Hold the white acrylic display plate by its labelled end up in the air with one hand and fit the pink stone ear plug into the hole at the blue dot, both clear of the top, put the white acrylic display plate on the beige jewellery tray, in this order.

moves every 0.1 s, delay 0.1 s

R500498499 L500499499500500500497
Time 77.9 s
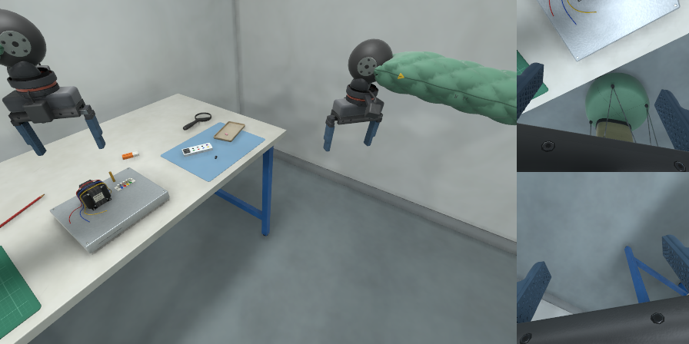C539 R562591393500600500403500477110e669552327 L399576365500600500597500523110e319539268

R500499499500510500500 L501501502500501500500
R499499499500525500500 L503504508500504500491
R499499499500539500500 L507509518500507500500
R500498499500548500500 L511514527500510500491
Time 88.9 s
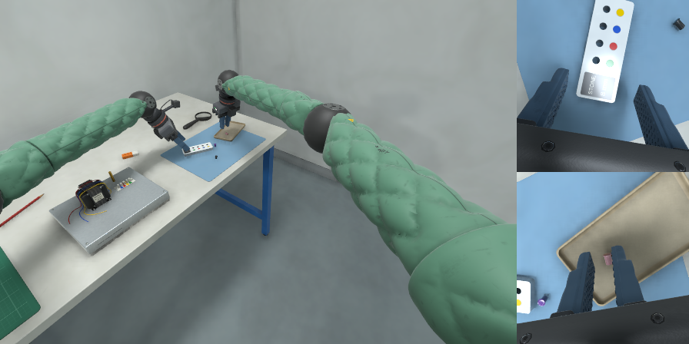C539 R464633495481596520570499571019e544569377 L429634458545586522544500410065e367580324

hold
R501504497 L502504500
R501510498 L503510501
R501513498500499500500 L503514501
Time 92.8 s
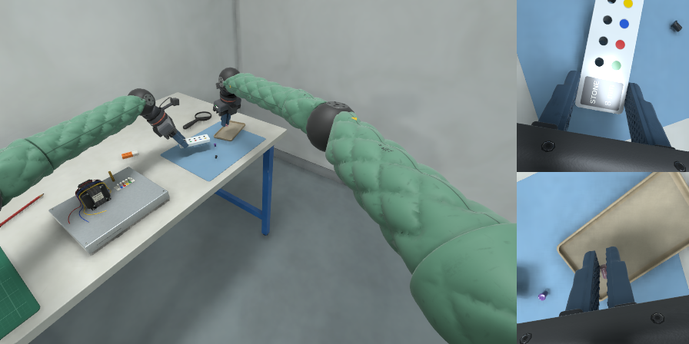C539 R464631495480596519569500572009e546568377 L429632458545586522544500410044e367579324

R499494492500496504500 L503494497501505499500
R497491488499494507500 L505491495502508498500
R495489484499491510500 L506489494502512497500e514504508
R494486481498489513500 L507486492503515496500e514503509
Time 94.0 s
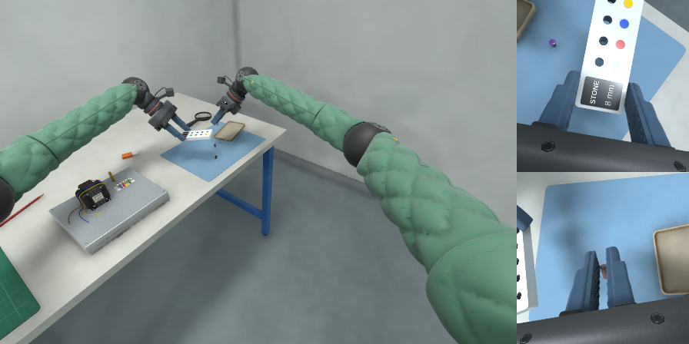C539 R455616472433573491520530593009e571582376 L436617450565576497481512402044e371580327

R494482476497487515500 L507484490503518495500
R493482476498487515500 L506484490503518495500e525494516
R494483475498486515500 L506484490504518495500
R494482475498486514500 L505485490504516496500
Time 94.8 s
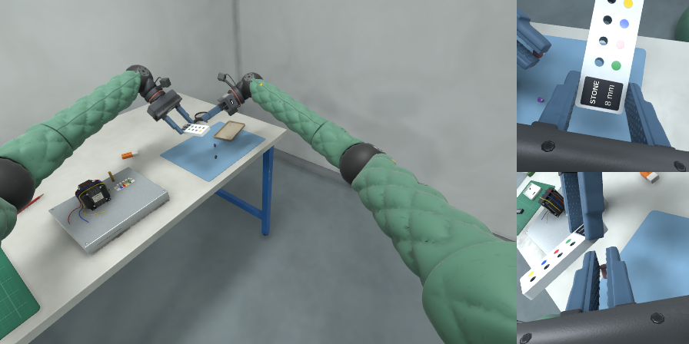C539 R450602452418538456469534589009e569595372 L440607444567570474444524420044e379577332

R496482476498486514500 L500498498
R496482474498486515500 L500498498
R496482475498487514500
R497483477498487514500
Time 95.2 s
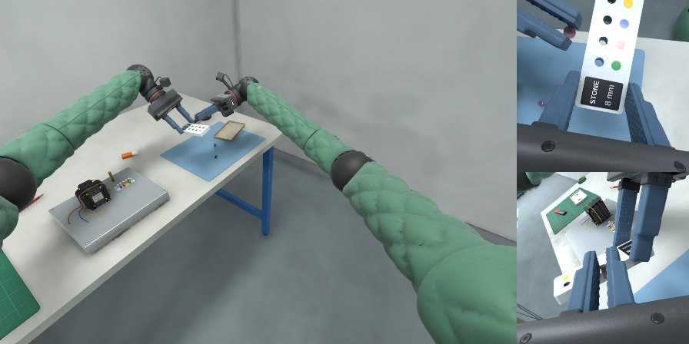C539 R449596443422522441448528580009e565598371 L440607443567569474444524421044e379577332

R497485480498488513500
R499491484498491509500 L501498499
R501496489499494506500
R503502493
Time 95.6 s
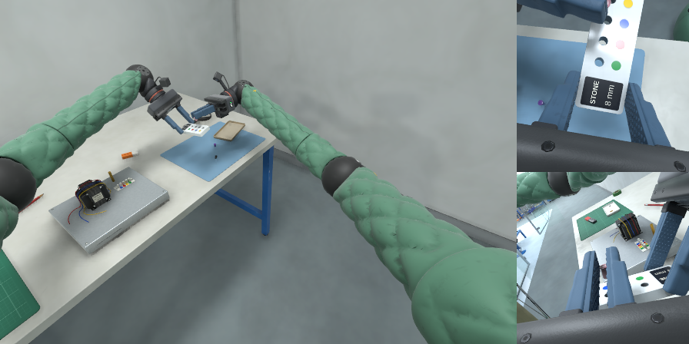C539 R448592436430508429432520570009e559602370 L440607443567569474444524420044e379577332

R503505497499498502500
R504507499
R504508498
R504506499
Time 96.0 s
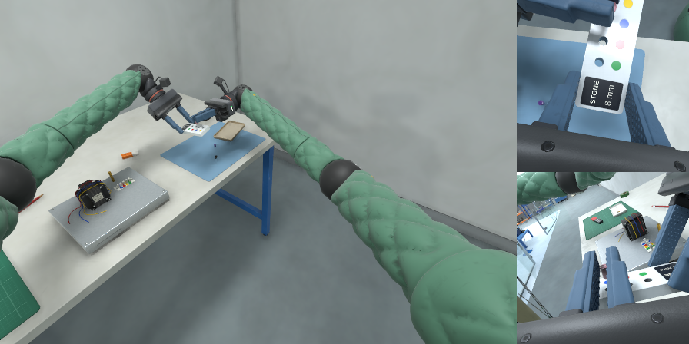C539 R449595435431506428430520569009e558604369 L440607443567569474444524420044e379577332

hold
R501499499
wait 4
L500499498
hold
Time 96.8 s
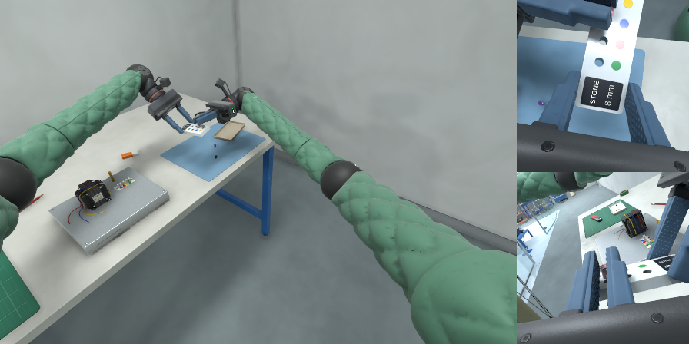C539 R450596435431506428430520569009e559604369 L440607443567569474444524420044e379577332

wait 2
R500499498
R500500497
R501501497
R502501498
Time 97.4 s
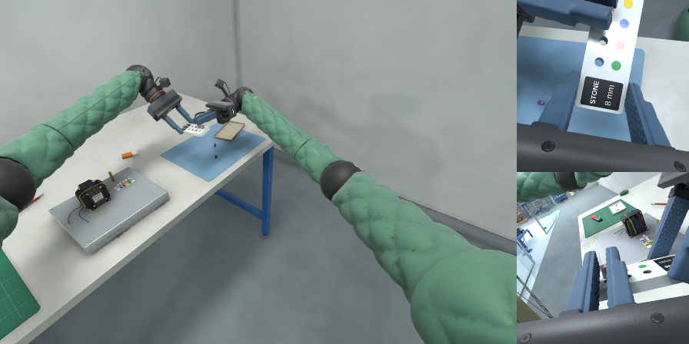C539 R450597435431506428430520569009e559605369 L440607443567569474444524420044e379577332

R501501499
R501500499
R501500499
R502500499
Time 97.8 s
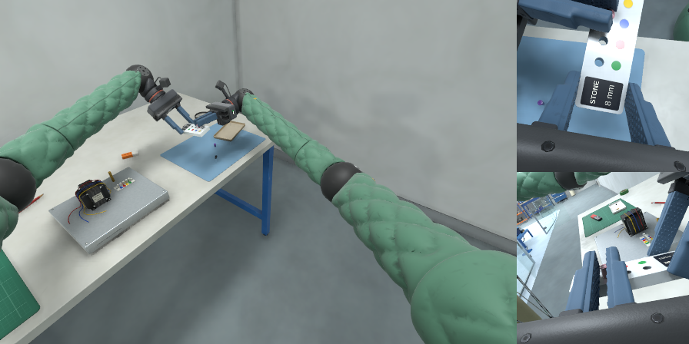C539 R450598435431506428430520569009e559605369 L440607443567569474444524420044e379577332

hold
R501499498
hold
hold
hold
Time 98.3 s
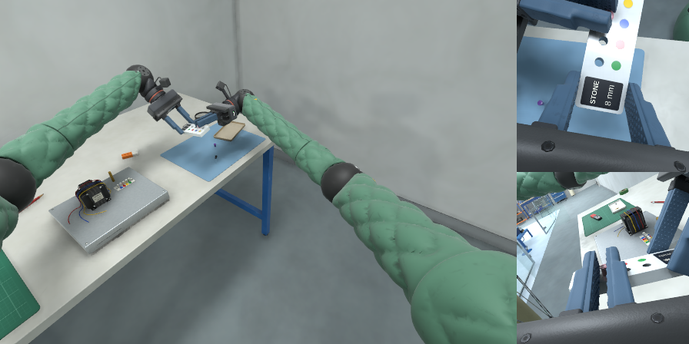C539 R450598435431506428430520569009e559606368 L440607443567569474444524421044e379577332

hold
hold
R500498498
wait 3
R500499499501500500511
hold
R500498498500500500500
hold
R501495499
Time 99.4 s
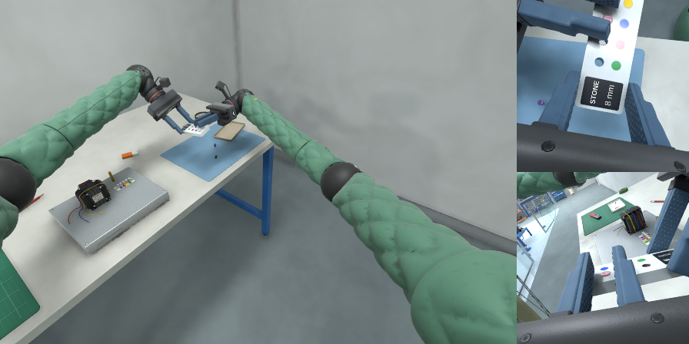C539 R450598435431506428430519569020e559605369 L440607443567570474444524420044e379577332

R501490501
R500485502
R500484502
R500487501
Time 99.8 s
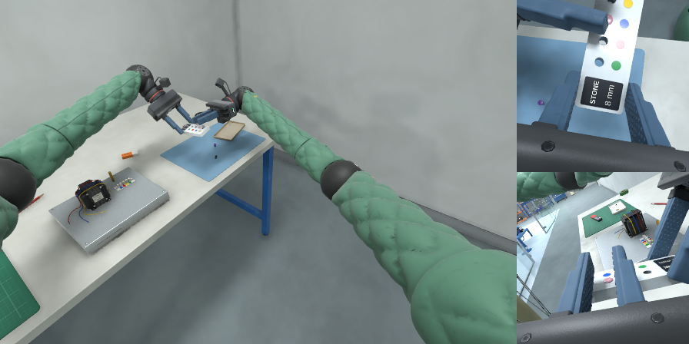C539 R450595435431506428430520569020e558604369 L440607443567569474444524420044e379577332

hold
hold
R501498499
hold
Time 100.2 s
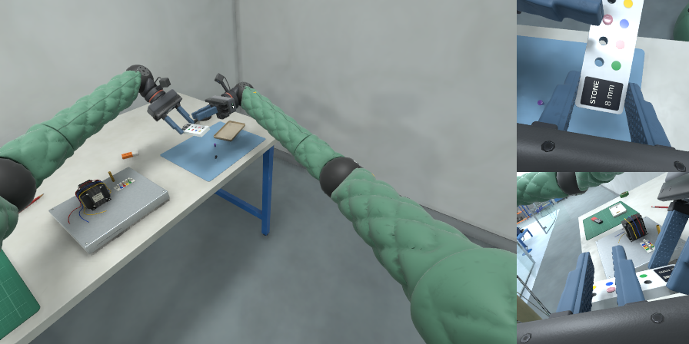C539 R450592436431506428430520569020e558602370 L440607443567569474444524420044e379577332

R504497499 L501499500500499500500
R509495499 L503500502499497500500
R518493500 L505501505498493501500
R528490501 L507502509498489501500
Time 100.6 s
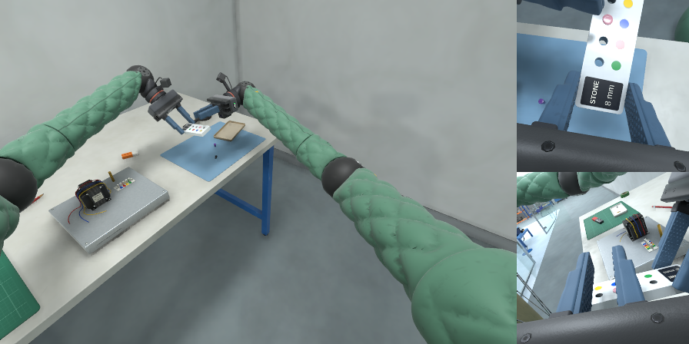C539 R452591436431506428430520569020e559602370 L440608444568569475447523418044e379577332

R539486501 L509504512498486501500
R547483501 L511505515497484502500e515500507
R551482502 L511505516497482502500
R553482503 L511505517497481502500
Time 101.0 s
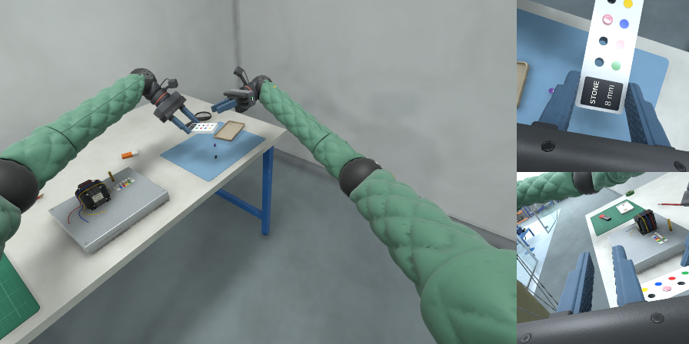C539 R469586437431506428430520569020e571602369 L444610451570570487465518408044e379578332

R548484502 L510507517497481502500
R541485501 L510506517497482502500
R532488501 L509505517497482501500
R522491500 L509506517497482501500
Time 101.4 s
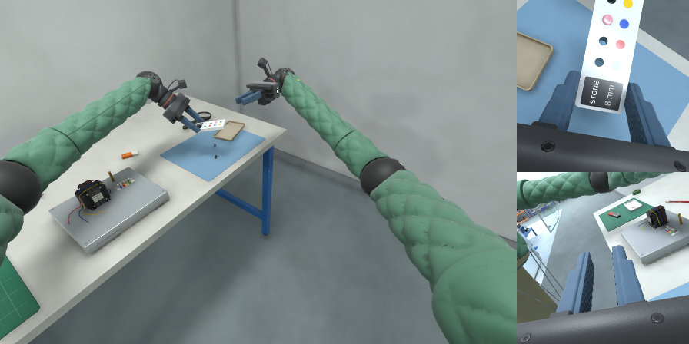C539 R489579439431506428430519569020e584601368 L448614459569572503491513401044e380579332

R510494499 L509506516497482502500e516499508
R504496499 L509506516497481502500e516497509
L508505516497481502500
L509506516497481502500
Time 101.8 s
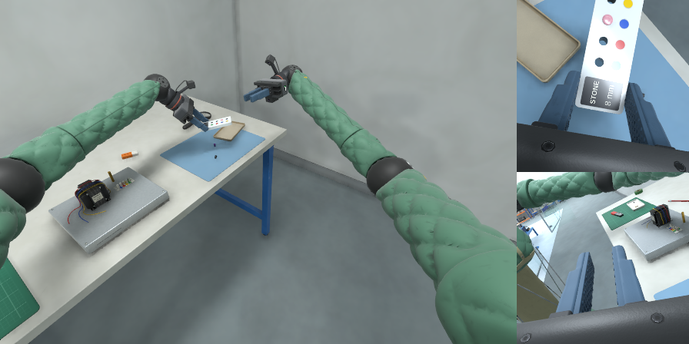C539 R493578440431506428430520569020e588601368 L452617466564575518518508402044e381578333

L509506516497482502500
L508506516497482502500
L508505516497482502500
R499498498 L508505515497482502500
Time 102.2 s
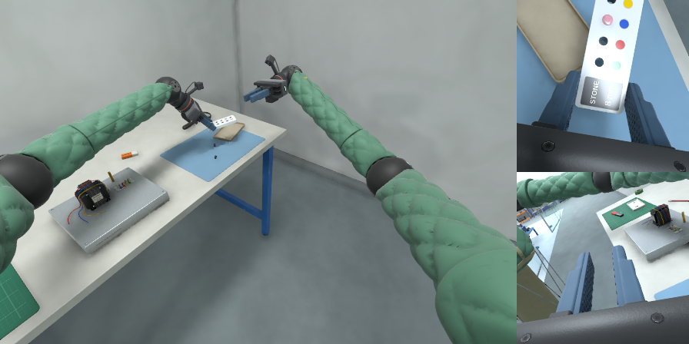C539 R493578440431506428430520569020e587601368 L456621474555578530544503410044e385577335

L507505515497481502500e527494513
L507506515497481502500
L508505515497482502500
L508505515497482502500
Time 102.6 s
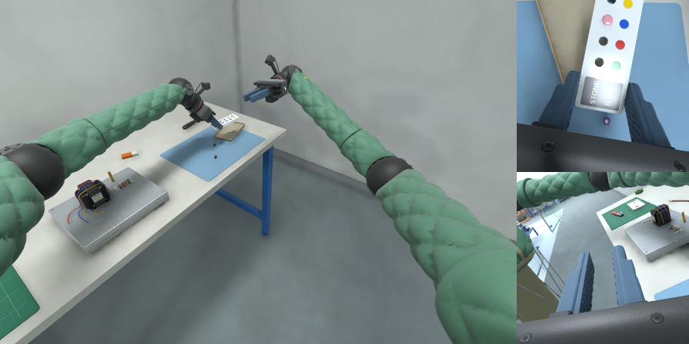C539 R493578440431506428430520569020e588601368 L460624481543581539567501426044e391573339

L507505515497482502500
L507506514497481502500
L507505513497482502500
L507505513497482502500
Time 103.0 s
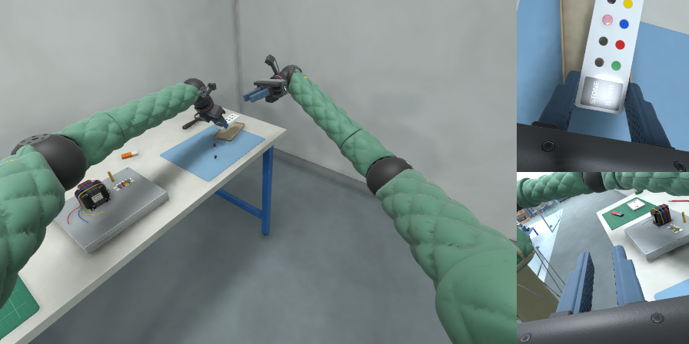C539 R493578439431506428430520569020e587600368 L462628489529584545584499446044e401571343

L505508510498486502500
L503512505499490502500
L501514501500494501500e533509506
L500513499
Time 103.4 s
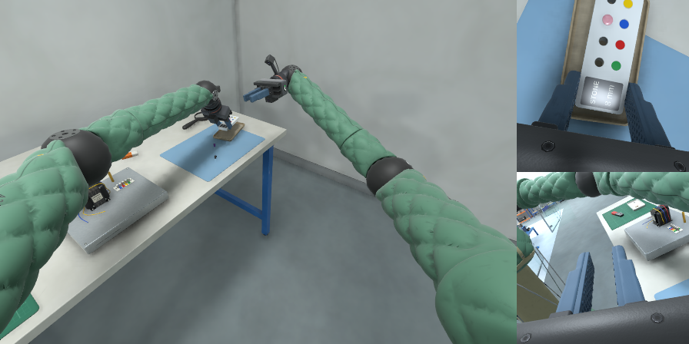C539 R493578439431506428430520569020e587600368 L464633493519586547593500463044e412570346

R499498498 L500507498
L500502497
hold
hold
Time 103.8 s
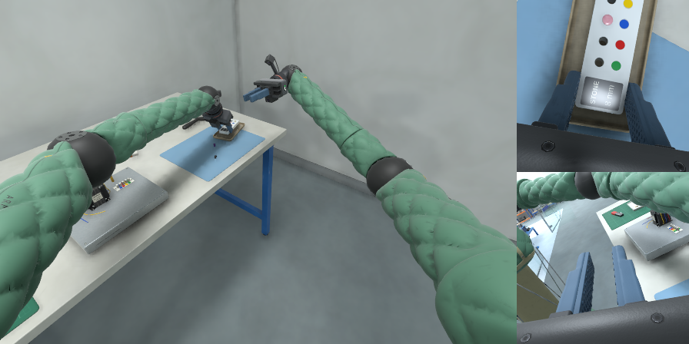C539 R493578439431506428430520569020e587600368 L465637493518586547593500464044e414571346

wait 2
R497499499
hold
R498498498
hold
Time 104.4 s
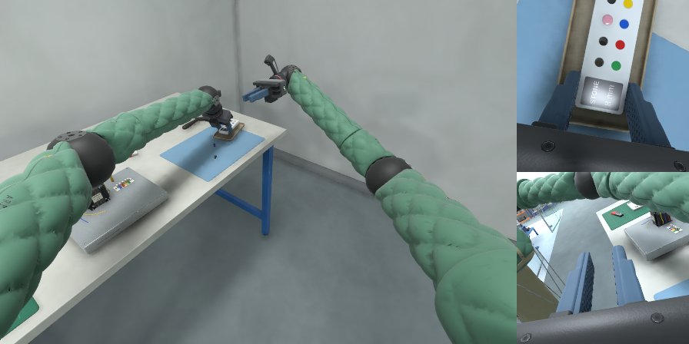C539 R492578439431506428430520569020e587600368 L465637493518586547593500464044e414571346

hold
L500501498
L500505498
L500506497
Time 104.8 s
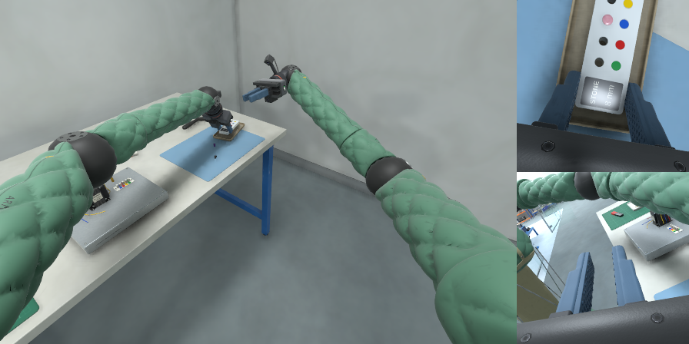C539 R492578439431506428430520569020e587600368 L465638493518586547593500464044e414571347

L498504498
L498503498
L499502497
L500500497
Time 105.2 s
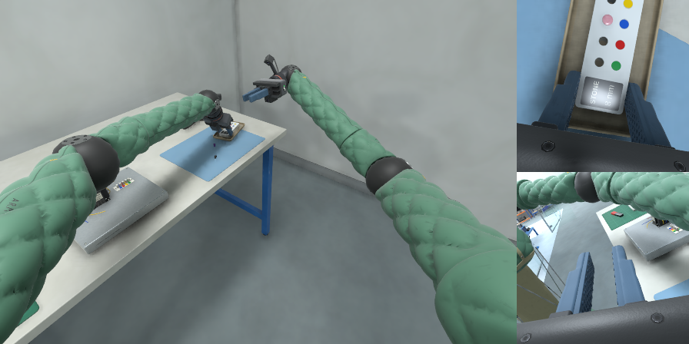C539 R492578439431506428430520569020e587600368 L465641493518586547593500464044e415573346

hold
hold
hold
L499498497500500500510
L499498497500500500507
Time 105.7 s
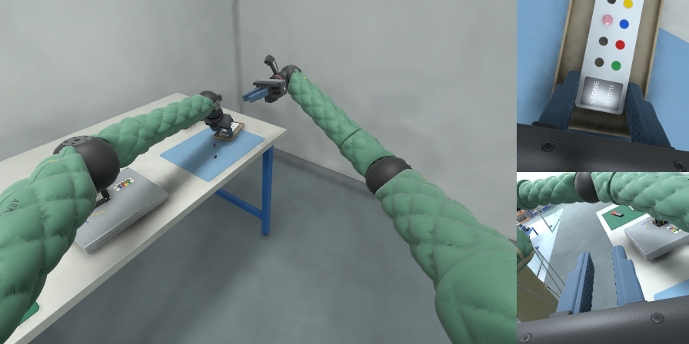C539 R492578439431506428430520569020e587601368 L465641493518586547593500464044e415574347

hold
L500493498
L500488498
L499479496
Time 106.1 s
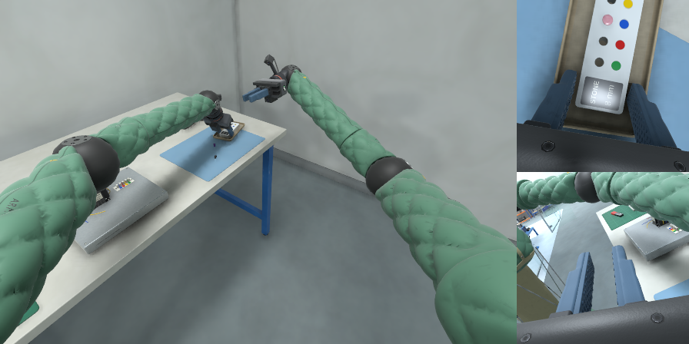C539 R492578439431506428430520569020e587600368 L465639493518586547593500464051e415573346

L498469492
L498463488e496486501
L499463483e490485499
L498470483e492490499
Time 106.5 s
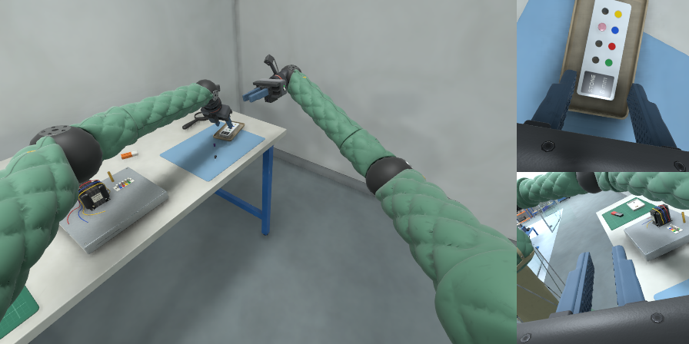C539 R492578439431506428430520569020e587600368 L464626489518586548593501464051e405565345

L499480487
L500488492
hold
hold
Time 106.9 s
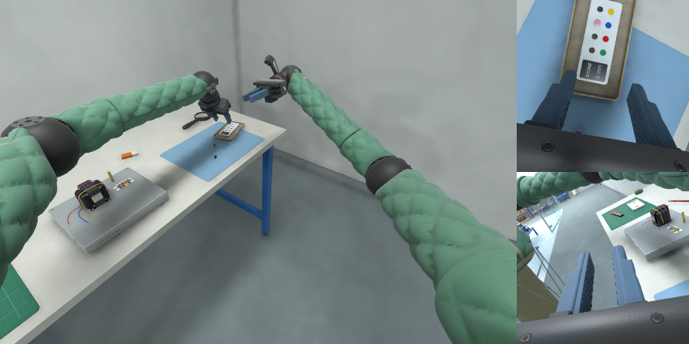C539 R492578440431506428430520569020e587601368 L464621486518586548593500464051e401562344

hold
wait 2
L499497498
L498497498
hold
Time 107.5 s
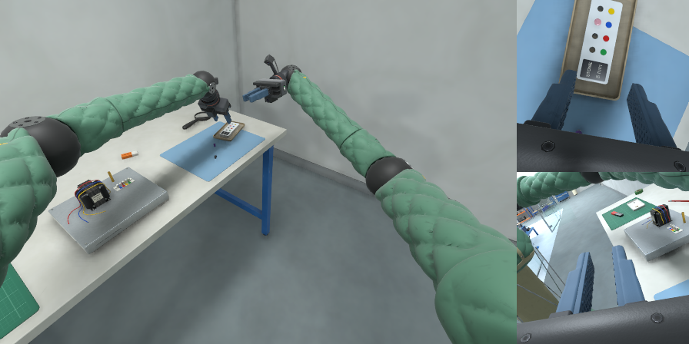C539 R492578439431506428430520569020e587601368 L464621486518586547593500464051e400562344

hold
hold
hold
hold
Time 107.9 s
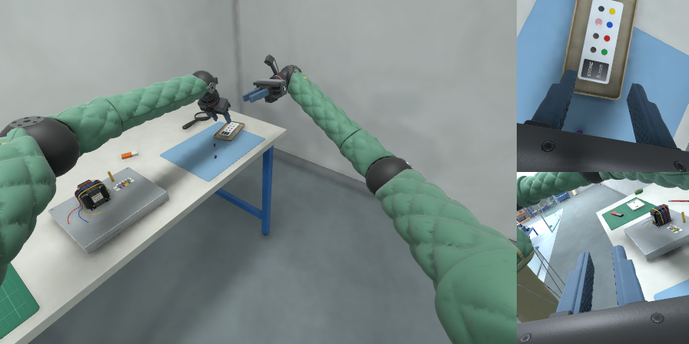C539 R492578439431506428430520569020e587600368 L464621486518586547593500464051e400562344

hold
hold
hold
hold
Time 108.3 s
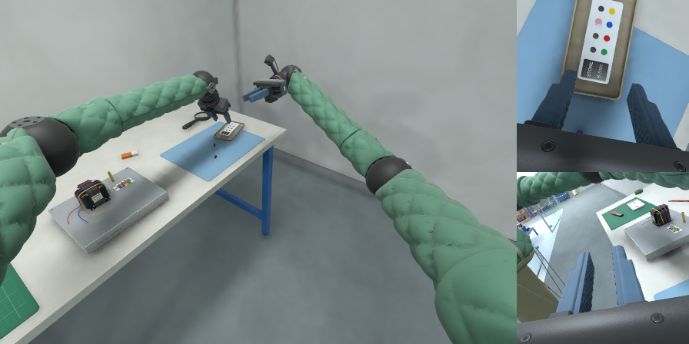C539 R492578439431506428430520569020e587601368 L464621486518586547593500464051e400562344

done
